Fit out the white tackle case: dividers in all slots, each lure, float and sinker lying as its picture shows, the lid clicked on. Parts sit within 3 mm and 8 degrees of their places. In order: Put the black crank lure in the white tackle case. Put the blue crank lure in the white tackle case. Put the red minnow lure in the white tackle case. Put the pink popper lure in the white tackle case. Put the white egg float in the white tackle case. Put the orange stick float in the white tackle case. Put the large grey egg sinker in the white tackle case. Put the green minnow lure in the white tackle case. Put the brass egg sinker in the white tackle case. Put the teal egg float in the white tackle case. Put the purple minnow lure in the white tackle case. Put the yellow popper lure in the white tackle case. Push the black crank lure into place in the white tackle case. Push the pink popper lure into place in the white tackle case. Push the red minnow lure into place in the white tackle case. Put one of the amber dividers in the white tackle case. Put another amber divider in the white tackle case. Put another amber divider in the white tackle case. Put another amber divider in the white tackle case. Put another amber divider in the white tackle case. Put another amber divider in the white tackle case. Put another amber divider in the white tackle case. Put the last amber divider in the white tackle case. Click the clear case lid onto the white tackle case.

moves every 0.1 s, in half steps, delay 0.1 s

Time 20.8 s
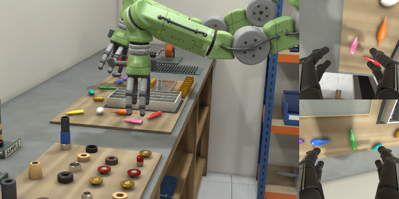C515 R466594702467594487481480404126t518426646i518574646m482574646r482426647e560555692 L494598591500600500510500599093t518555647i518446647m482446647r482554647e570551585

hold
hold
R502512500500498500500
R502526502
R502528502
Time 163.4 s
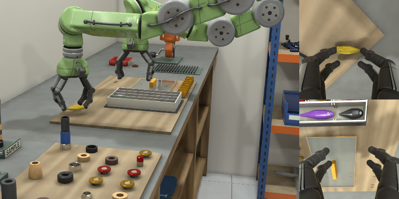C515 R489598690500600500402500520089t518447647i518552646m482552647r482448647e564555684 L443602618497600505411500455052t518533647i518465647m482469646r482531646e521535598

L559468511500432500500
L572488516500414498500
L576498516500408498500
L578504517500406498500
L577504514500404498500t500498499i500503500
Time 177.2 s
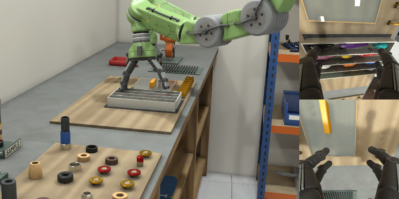C515 R497598728500600500402500520089t518447647i518552646m482552647r482448647e565555698 L498601659509597478597487482126t518574647i518426647m482426647r482574647e550547621

L504504499
L507502495
L509500494
L511498494
L507494495
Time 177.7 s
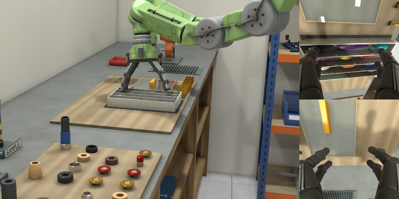C515 R497598729500600500402500520089t518447647i518552646m482552647r482448647e565555698 L499602659508597478597487481126t518574647i518425646m482426647r482574647e551549621

L502490498
L502490498
L502494498
hold
hold
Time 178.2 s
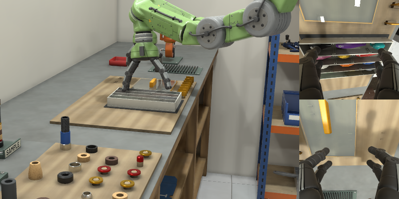C515 R497598729500600500402500520089t518447647i518552646m482552647r482448647e565555698 L500601659509597478597487481126t518574647i518426647m482426647r482574647e551548621

L511484498504500499500
L522474501509500498500
Re498502502 L549480502519498496500e533504470
L574494508530498494500
L582502507532498493500
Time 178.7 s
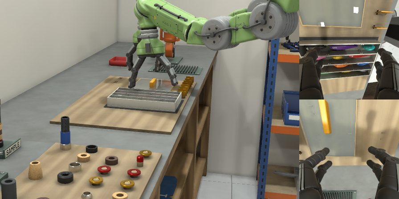C515 R497598729500600500402500520089t518447647i518552646m482552647r482448647e565556698 L512597661512599495597488480126t518574647i518426647m482426647r482574647e559550614

L576506508530498492500e548544455
L548516504520498494500
L520526502
L506520501502500498500
hold
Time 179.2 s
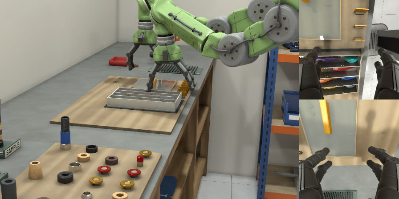C515 R497598729500600500402500520089t518447647i518552646m482552647r482448647e565556698 L520601663514599507597487479126t518574647i518426647m482426647r482574647e566559607

L501504496
L503508497
L507506497
L509498498
L505492497
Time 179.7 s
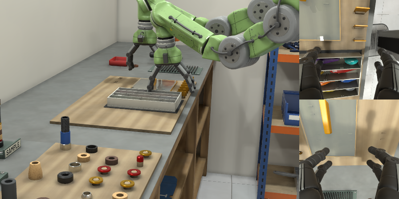C515 R497598729500600500402500520089t518447647i518552646m482552647r482448647e565556698 L521603662514599507597488479126t518574647i518426647m482425647r482574647e567560607

L501486496m500501500
L491476494502500498500
L477470493507500497500
L446478486513500497500
L421490479519498496500
